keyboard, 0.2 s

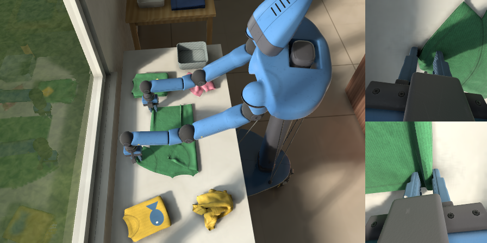R -263 1662 1234, 8 100 1, -100 8 -5, 23. L -339 1661 884, 8 100 0, 100 -8 5, 30. Base. Camera 1676, -4 83 56, 100 5 0

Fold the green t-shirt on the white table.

R> d2 x8 L> d2 r1 x5
